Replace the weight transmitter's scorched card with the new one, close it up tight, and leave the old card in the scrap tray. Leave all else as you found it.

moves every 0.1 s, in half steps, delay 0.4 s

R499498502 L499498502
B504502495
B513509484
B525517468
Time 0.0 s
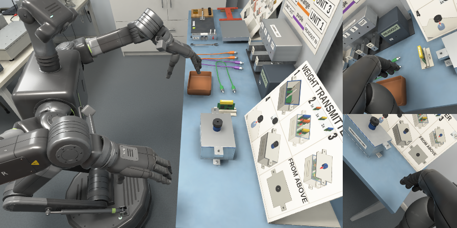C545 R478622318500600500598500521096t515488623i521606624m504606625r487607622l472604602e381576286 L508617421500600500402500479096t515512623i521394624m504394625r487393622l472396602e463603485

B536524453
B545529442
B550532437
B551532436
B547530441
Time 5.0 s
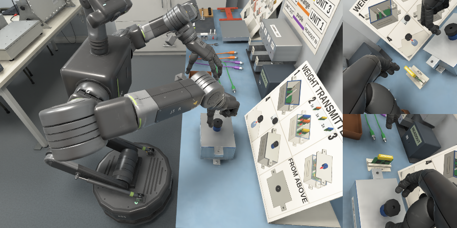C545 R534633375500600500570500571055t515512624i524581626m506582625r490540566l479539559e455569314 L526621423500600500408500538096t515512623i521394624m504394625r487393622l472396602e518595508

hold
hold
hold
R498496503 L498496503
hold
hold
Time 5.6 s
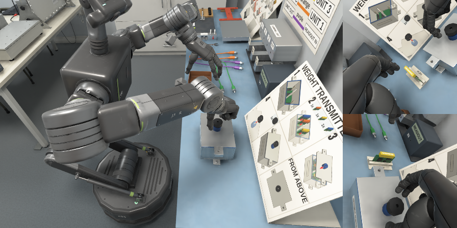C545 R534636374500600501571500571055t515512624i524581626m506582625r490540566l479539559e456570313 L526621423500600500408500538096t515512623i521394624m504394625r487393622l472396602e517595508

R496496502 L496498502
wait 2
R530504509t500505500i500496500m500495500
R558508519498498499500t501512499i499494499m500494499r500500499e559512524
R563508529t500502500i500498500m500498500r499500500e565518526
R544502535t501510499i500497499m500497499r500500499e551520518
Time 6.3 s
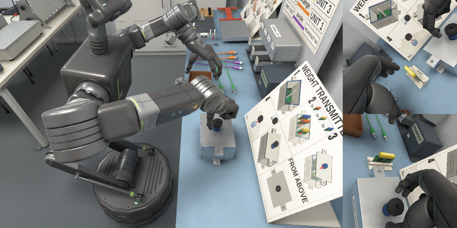C545 R534636375500600500571500571055t515512624i524581626m506582625r490540566l479539559e456570313 L526621424500600500408500538096t515512623i521394624m504394625r487393622l472396602e517595508

R516498543t504528495i499490498m500490497r500500498l500500498e531510515
R492496546t507541489i498482497m500483495r500500497e517506507
R469496537t502494501i500504501m500504501r500500501l500500501e501506496
R457496519e485504487
R456498493m500511503
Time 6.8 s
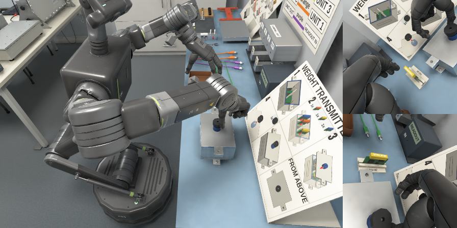C545 R545637378500600500570500572050t511512624i524577625m506577625r490540566l479539559e466573317 L526621423500600501408500538096t515512623i521394624m504394625r487393622l472396602e518595508

R464498475
R482498460t498491501
R502500455499500502500t495490501
R526500462t493491500
R545500478t489494500
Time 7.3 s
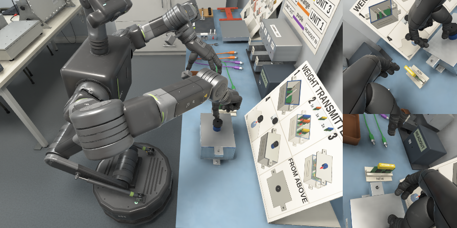C545 R539637385501600500570500572038t517524624i523576625m506577625r490540566l479539560e465574316 L525621424500600500408500538096t515512623i521394624m504394625r487393622l472396602e517595508

R549498503t488502499
R540496526t492508499
R516496543t497509500
R492496546t502508500
R469496534t504506500
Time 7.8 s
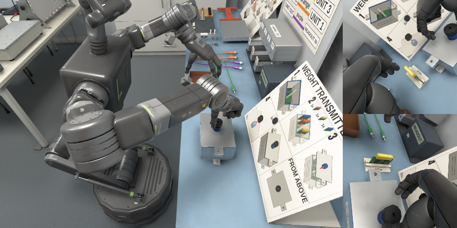C545 R540637377500600500570501571056t517506624i523577625m506577625r490540566l478539560e463577313 L525621423500600500408500538096t515512623i521394624m504394625r487393622l472396602e518595508

R456498518t507503501
R453500494t508498501
R460502474t508494501
R478502458t505490501
R502502452t500487501
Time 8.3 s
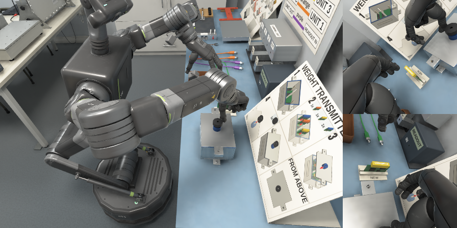C545 R543637385500600499570500572042t507520623i523577625m506577625r490540566l478539560e468574318 L526621424500600500408500538096t515512623i521394624m504394625r487393622l472396602e517595508

R526500460t496488501
R543500477t491491501
R548500502
R542500524t489507500
R519498543t493513500
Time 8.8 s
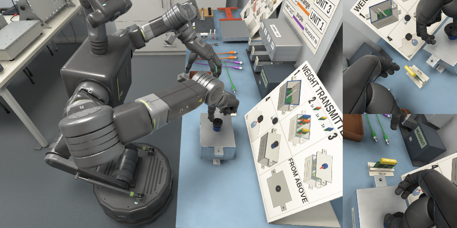C545 R536637380500600500570500571043t525520624i523577625m506577625r490540566l478539560e462576313 L525621424500600500408500538096t515512623i521394624m504394625r487393622l472396602e517595508

R495496548t499515500
R468494539t504514500
R453498521t508508500
R450500494t509502501
R460500474t508496501
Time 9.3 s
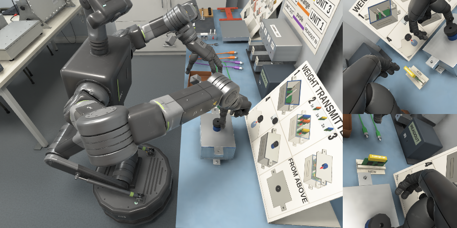C545 R545637380499600500570501571056t508507624i523577625m506577625r490540566l478539560e468576316 L526622423500600501408500538096t515512623i521394624m504394625r487393622l472396602e518595508

R481502457t506492501
R503502453t501488501
R526502460t496487501
R542500476t491488501
R548500497t488494501
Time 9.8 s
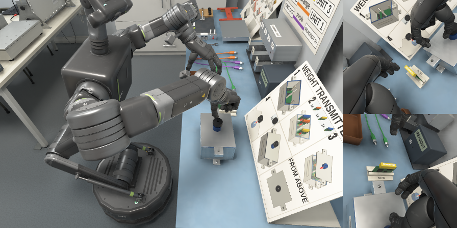C545 R537637384500600500570500572034t517528623i523577625m506577625r490540566l478539560e464574315 L525621424500600500408500538096t515512623i521394624m504394625r487393622l472396602e517595508

R544500521t487505501
R523498541t488514500
R499498550t494519500
R470496543t501518500
R452496523t507513500
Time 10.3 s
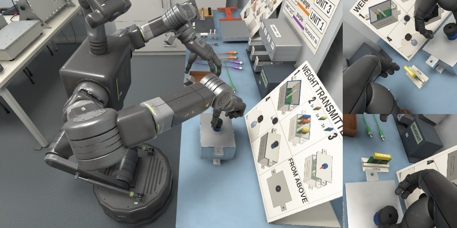C545 R541637377499600499570501571061t522501624i523577625m506577625r490540566l478539560e465577314 L525621423500600500408500538096t515512623i521394624m504394625r487393622l472396602e518595508

R449498496t509504501
R456500472t509498501
R471502448t507492501
R483504434t503487502
R492504448t497485502
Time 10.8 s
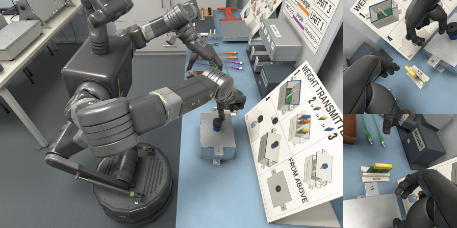C545 R541637386500600499570500572038t506525623i523577625m506577625r490540566l478539560e467573318 L526621424500600500408500538096t515512623i521394624m504394625r487393622l472396602e517595508

Rt493488501
R498498496t496495500
Rt497500500
R498496503
hold
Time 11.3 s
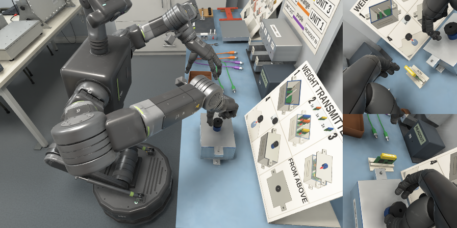C545 R535637376500600500570500571043t519519624i523577625m506577625r490540566l478539560e459577310 L525621424500600500408500538096t515512623i521394624m504394625r487393622l472396602e517595508

R503498502t500501500
R527498507
R551498514
R556498525
R542496534
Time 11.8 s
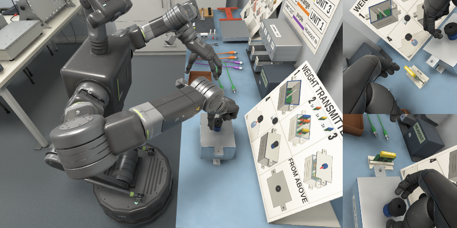C545 R535637375500600500570500571047t515516625i523577625m506577625r490540566l478539560e458577310 L525621424500600500408500538096t515512623i521394624m504394625r487393622l472396602e517595508

R518498544t502509500
R493496549t504510500
R468496539t506508500
R452498523t508503500
R449498496t508498500
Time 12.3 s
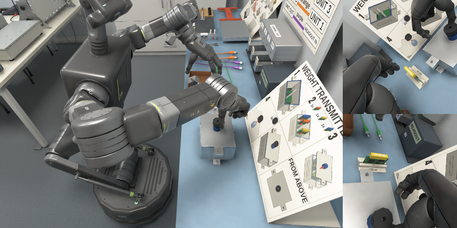C545 R544637378499600499570501572052t511510624i523577625m506577625r490540566l478539560e467576315 L526621423500600501408500538096t515512623i521394624m504394625r487393622l472396602e518595508

R458500473t505494500
R482500460t501494500
R504500456t498491501
R525500464t495492501
R542500478t491494501
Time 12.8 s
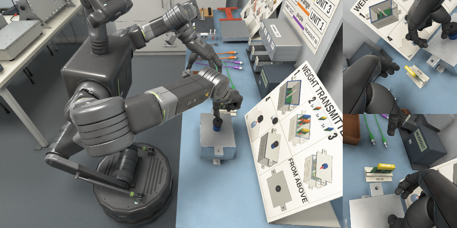C545 R539637385500600499570501572039t518523624i523577625m506577625r490540566l478539560e466573317 L525621424500600500408500538096t515512623i521394624m504394625r487393622l472396602e517595508

R547500503t490500500
R539498528t491509500
R516498543t497510500
R491496547t500509500
R467494536t502505500
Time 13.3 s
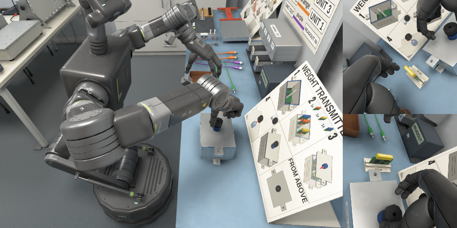C545 R540637377500600499570501571056t521506624i523577625m506577625r490540566l478539560e463576313 L525621424500600500408500538096t515512623i521394624m504394625r487393622l472396602e517595508

R456496518t504501500
R453500494t504498500
R461500472t503495500
R472496449t500493501
R483492437t498494501
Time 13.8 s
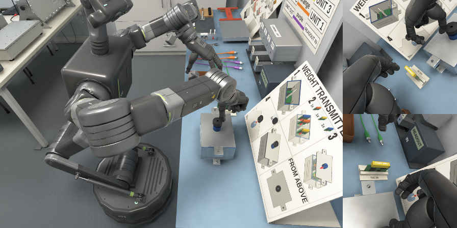C545 R543637385500600499570501572042t511520624i523577625m506577625r490540566l478539560e468574318 L526621424500600500408500538096t515512623i521394624m504394625r487393622l472396602e517595508

R492494453t496496500 L500498500
Rt498499500
Rt499501500
hold
hold
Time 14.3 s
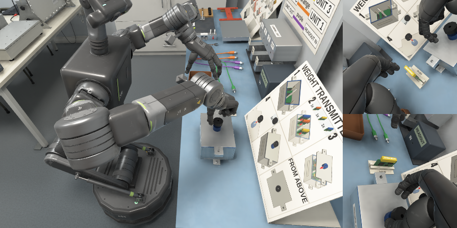C545 R535636378500600500570500571047t517516625i523577625m506577625r490540566l478539560e459576311 L525621424500600500408500538096t515512623i521394624m504394625r487393622l472396602e517595508

Rt500505500i500495500m500495500
Rt500505500
Rt500505500i500495500m500495500
Rt500505500i500495500m500495500
Rt500505500i500495500m500495500
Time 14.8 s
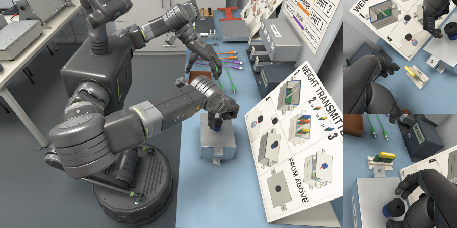C545 R535636375500600500570500571046t515516625i523577625m506577625r490540566l478539560e458577310 L526621424500600500408500538096t515512623i521394624m504394625r487393622l472396602e517595508

Rt500505500i500495500m500495500
Rt500505500i500495500m500495500
Rt500502500i500499500m501500500
Rt500508498i500497499m500498499r500500499l500500499
Rt501515496i499494498m500495498r500500497l501500497
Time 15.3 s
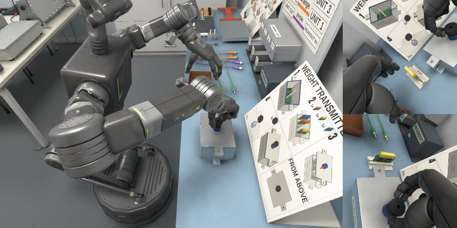C545 R535636375500600500570500571031t515523625i523569625m506569625r490540566l478539560e458577310 L526621424500600500408500538096t515512623i521394624m504394625r487393622l472396602e517595508

Rt502519495i499492498m499492497
Rt502517495i499492498r500500497l501501497
R499482502t502518495i499490497m500491497r500500497
R499454502r500500497l500500498
R495432489500504500500r500500497l500500498
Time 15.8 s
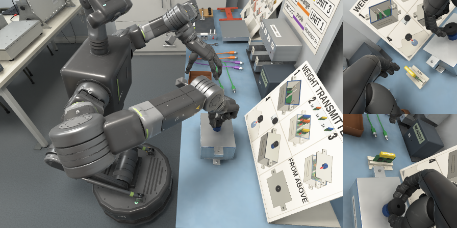C545 R535636375500600500570500571027t515526624i524567625m506567625r490540564l479539558e458577310 L526621424500600500408500538096t515512623i521394624m504394625r487393622l472396602e517595508

R490432466500508500500
R484456435500516500500r500501497l500501498
R478492409500524500500
R476520395500530500500
R475528390500530500500r500501498l500501498
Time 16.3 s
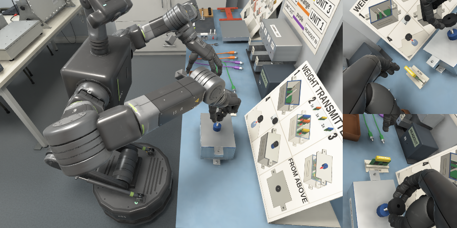C545 R534627373500600500571500570026t515526624i524567625m506567625r490540560l479540554e456575310 L526621424500600500408500538096t515512623i521394624m504394625r487393622l472396602e517595508

R475530390498530499500
R474534391497532500500
R479552412499528502500r499502499
R486582444
R494604474
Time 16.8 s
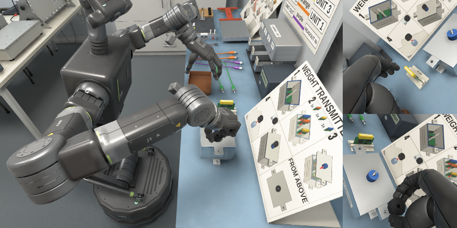C545 R529628349500600500585500553026t515526624i524567625m506567625r490541557l478542552e442582302 L526621423500600500408500538096t515512623i521394624m504394625r487393622l472396602e517595508

R497610490
R498594499498500499500
R498572503
R498542503
hold
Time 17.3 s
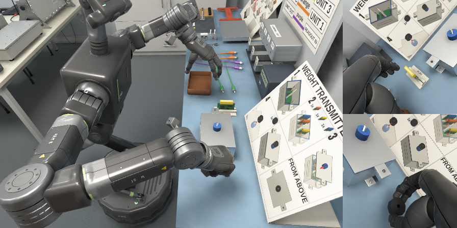C545 R526647333499600500592500540026t515526624i524567625m506567625r490543556l478542551e432596295 L526621423500600500408500538096t515512623i521394624m504394625r487393622l472396602e517595508

hold
hold
R499498502
hold
Rt501509498i499495499m500496499
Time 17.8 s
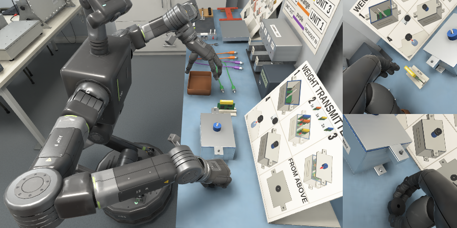C545 R526661333500600500592500540026t515526624i524567625m506567625r490543556l478542551e433599295 L526621424500600500408500538096t515512623i521394624m504394625r487393622l472396602e517595508

Rt501500500i500499500m500499500
R498496503t500499500i500501500m500501500
Rt500499500i500502500m500502500
Rt500499500i500502500m500503500
Rt500498500i500503500m500503500
Rt500493500i500508500m500508500r500498504l500499503
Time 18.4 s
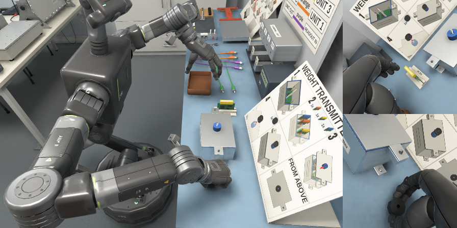C545 R526661333500600500592500540028t516524625i524568625m506567625r490543556l478542551e433599295 L526621424500600500408500538096t515512623i521394624m504394625r487393622l472396602e517595508

Rt500493500
Rm500505500r500498507l501498506
Rm500502500l500499503
Rr500500504l500500503
Rr500500502l500500502
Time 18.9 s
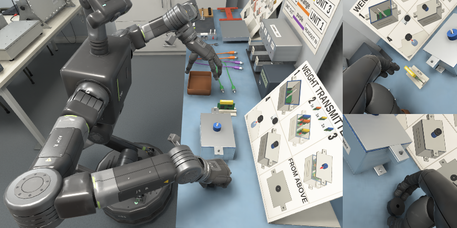C545 R526661333500600500592500540040t515519625i524575625m507574625r490542558l478541552e432599295 L526621424500600500408500538096t515512623i521394624m504394625r487393622l472396602e517595508

R499484502r500500502
R499458502r500500502
R499426502l501500501
R498404503
R499394512500498500500
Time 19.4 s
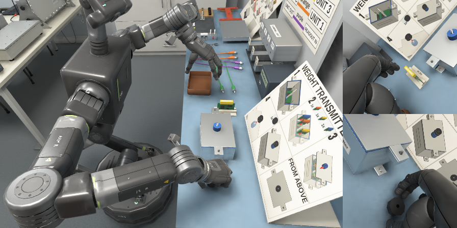C545 R526661333500600500592500540047t515516625i524577625m507578625r490541564l478540558e432599295 L526621424500600500408500538096t515512623i521394624m504394625r487393622l472396602e517595508

R504398525500494500500l500499501e512462511
R509418550499484502500e528454515
R515444576499474502500
R518462596500464500500
R521470605500462500500
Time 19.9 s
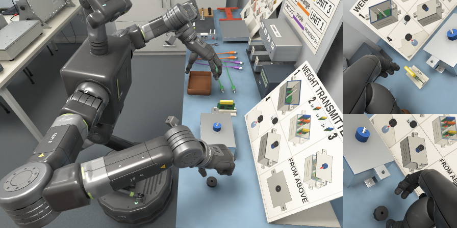C545 R526641334500600500591500541047t515516625i524577625m507578625r490541566l479540559e431595296 L526621424500600500408500538096t515512623i521394624m504394625r487393622l472396602e517595508

R522470608500462500500
R521470610500462500500
R517480598501464498500
R515500584501470498500
R510534559503480500500
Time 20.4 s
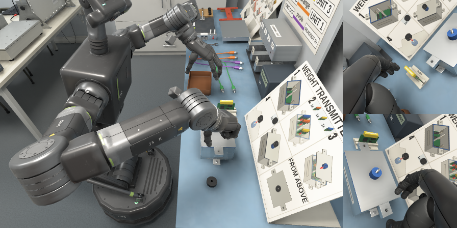C545 R530629354500600499578501563047t515516625i524577625m507578625r490541566l478539560e442582301 L526621424500600501408500538096t515512623i521394624m504394625r487393622l472396602e517595508

R504568532502490501500
R500580510
R499566502
R497540500
R496518502
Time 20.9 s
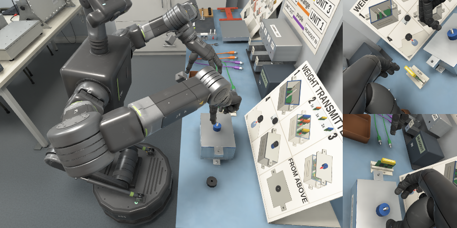C545 R535630375500600500560501580047t515516625i524577625m507578625r490541566l478539560e458576310 L526621424500600500408500538096t515512623i521394624m504394625r487393622l472396602e517595508

hold
hold
hold
Rt500505500i500495500m500495500
R500498500501500498500
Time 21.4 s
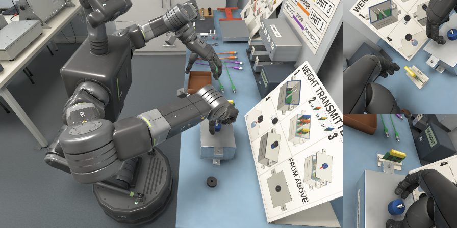C545 R535642375499600500560501580047t515516625i524577625m507578625r490541566l478539560e461580309 L526621424500600500408500538096t515512623i521394624m504394625r487393622l472396602e517595508

Rt500505500i500495500m500495500
Rt500505500i500495500m500495500
Rt499505500i500495500m500495500
Rt499505500i500495500m500495500
Rt500505500i500495500m500494500
Rt500505500i500495500m500494500
Rt500501500i500494500m500494500
